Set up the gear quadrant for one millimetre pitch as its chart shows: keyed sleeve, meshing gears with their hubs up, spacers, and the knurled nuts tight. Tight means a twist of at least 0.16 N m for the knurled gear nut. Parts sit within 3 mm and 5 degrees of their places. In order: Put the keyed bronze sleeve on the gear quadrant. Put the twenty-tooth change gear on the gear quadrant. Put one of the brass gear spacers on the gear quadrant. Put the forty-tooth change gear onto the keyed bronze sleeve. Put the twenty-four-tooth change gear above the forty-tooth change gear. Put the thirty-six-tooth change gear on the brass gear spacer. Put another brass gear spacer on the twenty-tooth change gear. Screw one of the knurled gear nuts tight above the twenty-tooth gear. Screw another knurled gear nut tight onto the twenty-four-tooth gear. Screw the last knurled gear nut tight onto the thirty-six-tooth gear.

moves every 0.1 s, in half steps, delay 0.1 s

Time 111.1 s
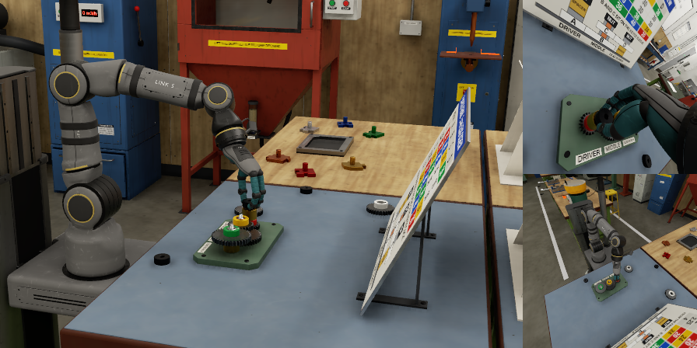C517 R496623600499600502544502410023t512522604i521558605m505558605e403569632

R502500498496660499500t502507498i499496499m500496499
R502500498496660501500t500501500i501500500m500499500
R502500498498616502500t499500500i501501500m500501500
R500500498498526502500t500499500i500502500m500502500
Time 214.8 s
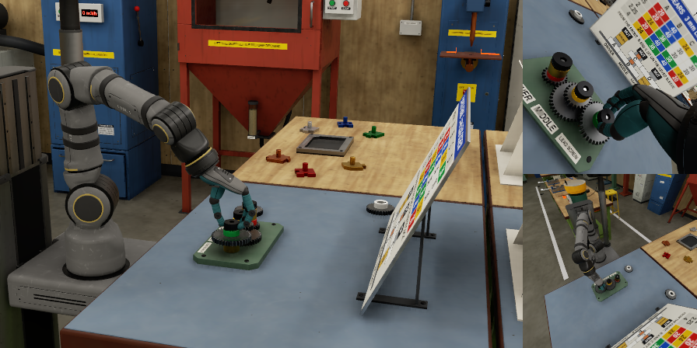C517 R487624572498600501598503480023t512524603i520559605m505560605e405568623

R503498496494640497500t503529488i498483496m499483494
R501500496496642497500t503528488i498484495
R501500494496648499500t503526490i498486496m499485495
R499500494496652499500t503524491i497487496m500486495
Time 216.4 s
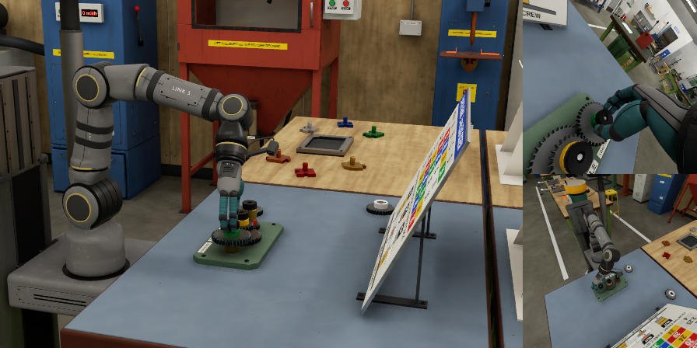C517 R488624571500600501494501400031t514518604i520561605m505562605e417569626

R500498500498346500500t500499500
R500496498496352497500t500498500e435506490
R501496496497356495500
R501496496499360496500
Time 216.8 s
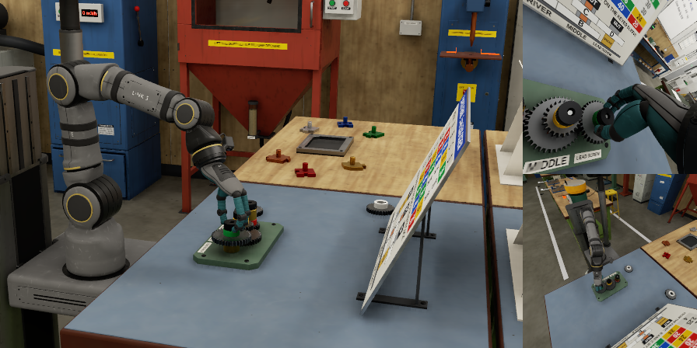C517 R488624572499600501570502429032t513518604i520561605m506562605e403568630

R501500494498358498500
R501500494501354496500
R503496496499348496500
R504492499499344494500
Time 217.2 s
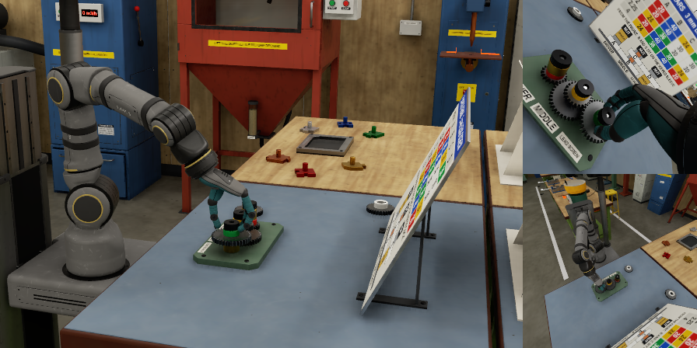C517 R487625571497600501600503498033t513517604i521562605m506562605e404569623

R506490499499342492500t499500500i499500500m499500500
R506494499501340494500t499505500
R504500499503340496500m499500500
R502504498504370499500m501500500
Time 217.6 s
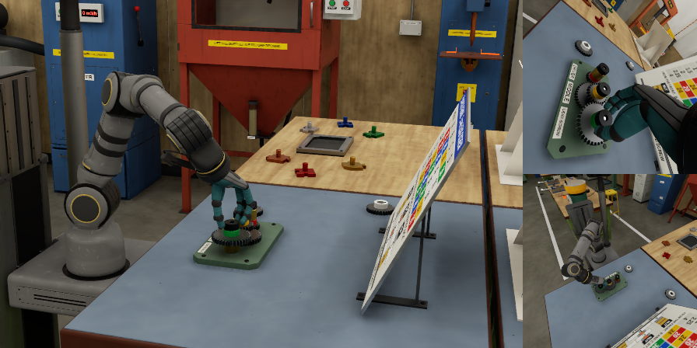C517 R488623571500600497566502575031t513519604i520562605m505562605e432573620

R500506500506418501500t500503499i500498500m501498499
R498504500t502517495i500491498m500491497
R498502500502486500500t503531487i499484496m499484494
Rt505538481i498481494m499482493
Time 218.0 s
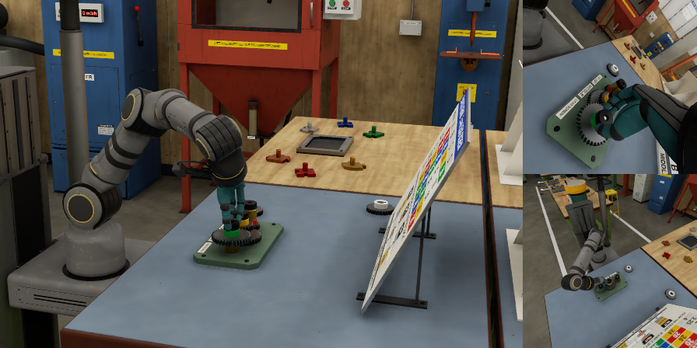C517 R488623571500600500526500597024t513522604i520558604m505559604e444580612

hold
Rt505538480i498482494m500482493
R502500502500520500500
R502500502500550500500
R500500502500582500500
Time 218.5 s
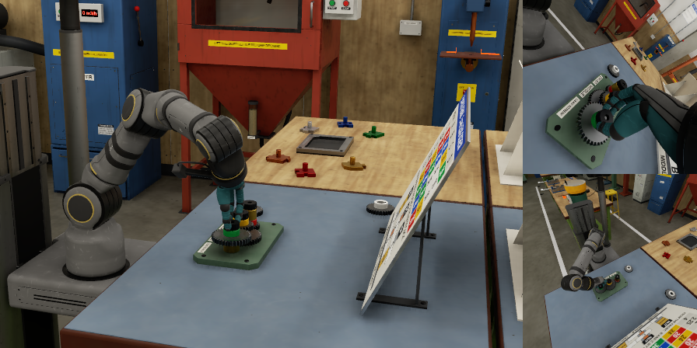C517 R488623571501600500527500596021t514524604i521556604m506558604e444580612

R500500500502606500500
R500500500502620500500t505537481i496484495
R500500500502626500500t505536482i496485495m498483493
R500500500502626500500t505535483
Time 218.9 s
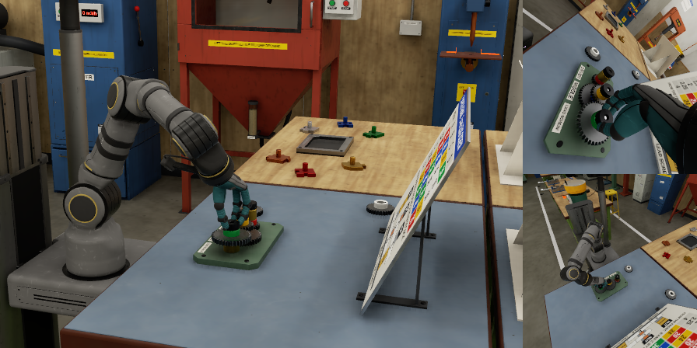C517 R488623571500600499570501572021t512523604i521556604m506558604e433574618

R500502500502622498500t505534484m499484494
R502502498502610498500t505533484
R502500498501598496500m501484493
R502500498498590498500
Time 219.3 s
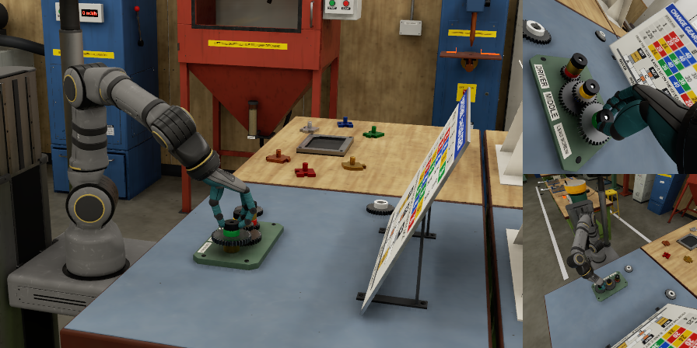C517 R488624571499600500599501512021t512524604i520557605m504558604e410568622

R502500498498584498500
R503500496498584498500
R501500494498582498500
R501500494498584500500
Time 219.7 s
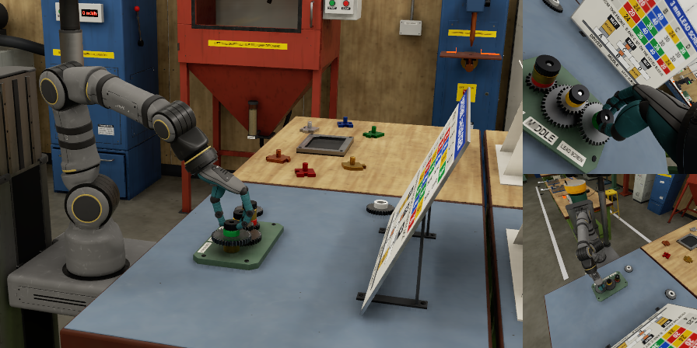C517 R488623572500600500594500465021t509525603i520557605m505559605e400569624

R501500494500584500500t511532485i497485495m499482493
R500500498500492500500
Rt515531485
R499500496
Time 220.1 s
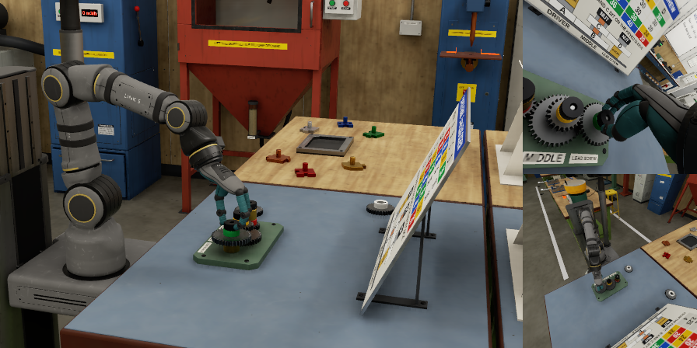C517 R488624572501600500575500434020t505525603i521556605m505559605e400569628

hold
hold
Rt510527489i498488496m500486494
Rt504511497i499495499m500495498
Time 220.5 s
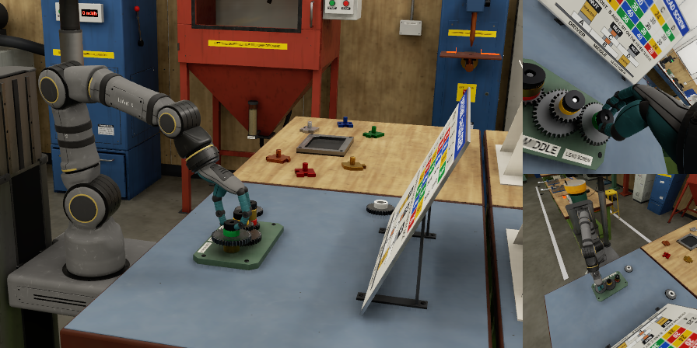C517 R488623572501600500586499449021t510524604i520557605m504558605e399569627

Rt499500500i500501500m500501500
Rt499499500m500501500
R500500498t500499500i500502500m500502500
Rt501498500i500502500m500502500
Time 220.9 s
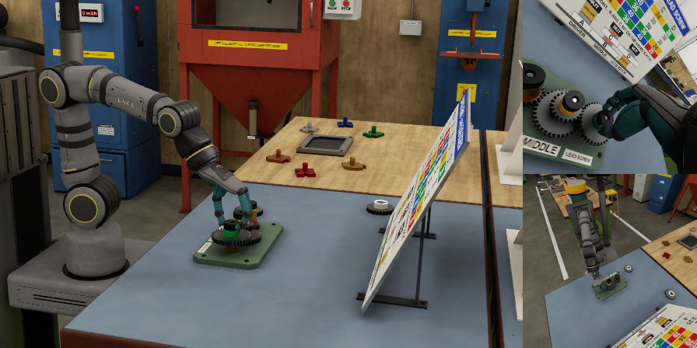C517 R488623572501600500586499449025t508522604i521559605m504560605e399569627

Rt501495500i500505500m500505500
Rt503490500i499508500m500507500
Rt503492500i499506500m501504500
Rt503496500i499502500m501500500
hold
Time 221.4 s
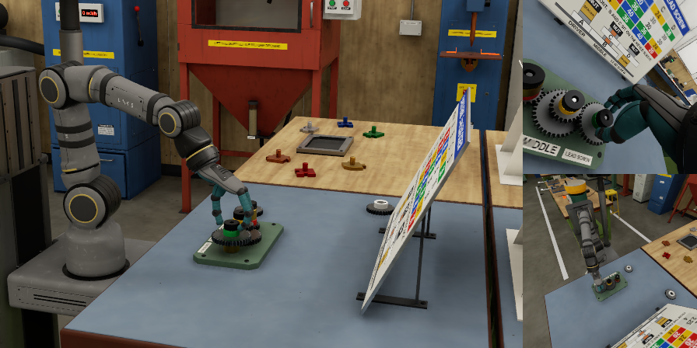C517 R488623572501600500586499449039t511514604i520566605m505567605e399569627

R502498500
R502494500t500497500i500502500m500502500
R500476500t500492500i500508500m500508500
R498452500502500502500t500489500i500511500m500511500
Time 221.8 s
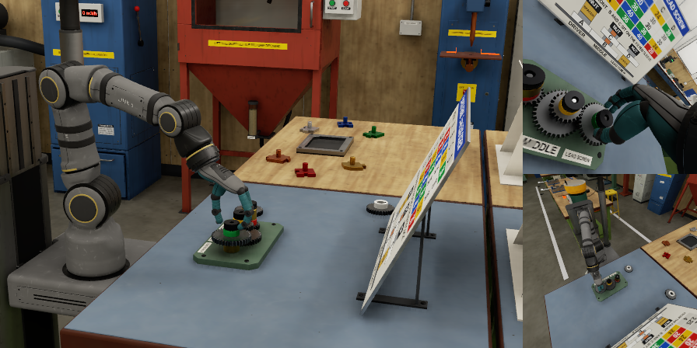C517 R488623572501600500586499449041t512512604i520566605m505566605e399569627

R487422502
R475398505
R459396511
R449408513
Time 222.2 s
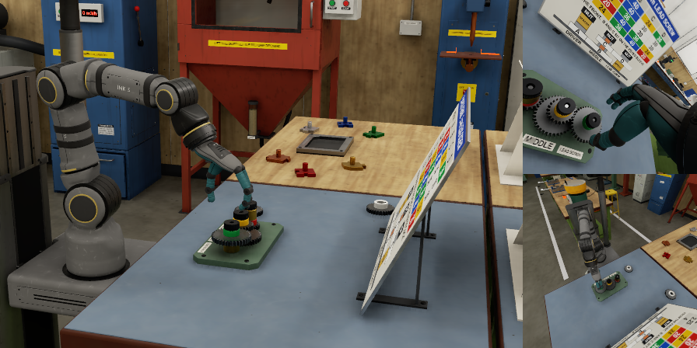C517 R485611572500600500586500449061t512503604i520576605m505576605e398569627

R453432514
R462452509
R473468505
R481480503
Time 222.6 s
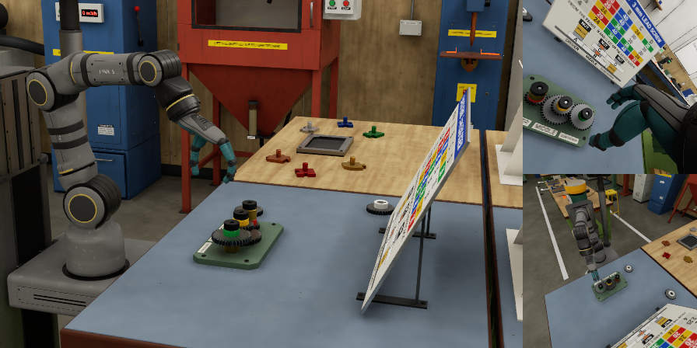C517 R478600574500600500586500449061t512503604i520576605m505576605e392570629

R489488502
hold
hold
hold
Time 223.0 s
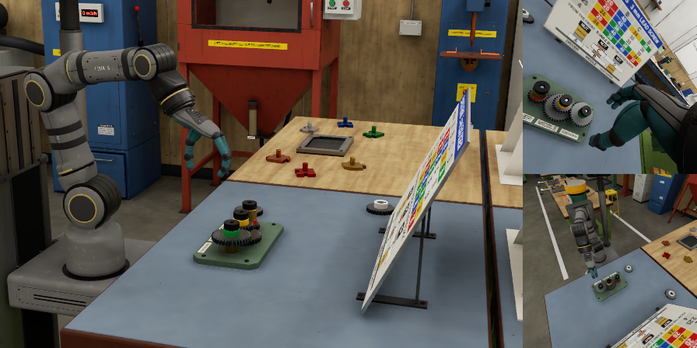C517 R476598575500600501586500449061t512503604i520576605m505576605e391571629

R502500498
hold
hold
hold
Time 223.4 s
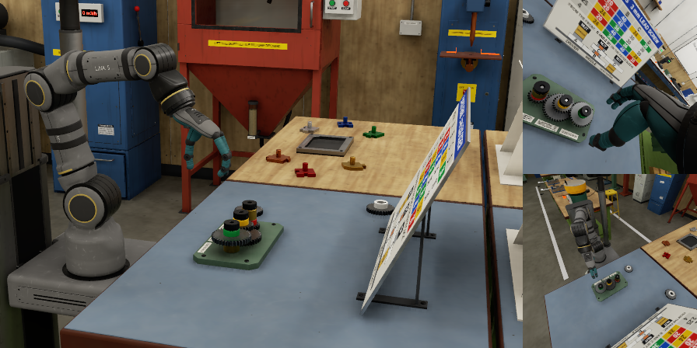C517 R476598575500600501586500449061t512503604i520576605m505576605e391571629

hold
R502500498
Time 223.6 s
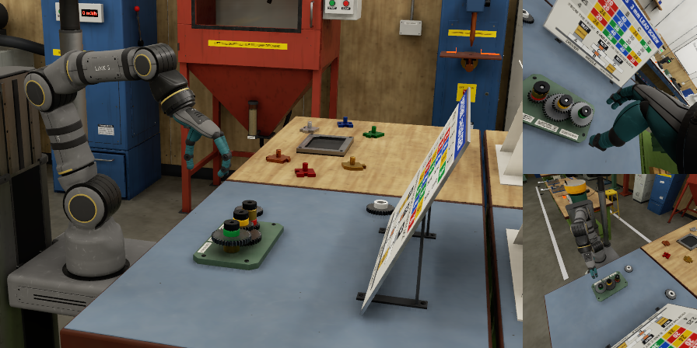C517 R476598575500600501586500449061t512503604i520576605m505576605e391571629

hold
hold
hold
hold
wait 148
done
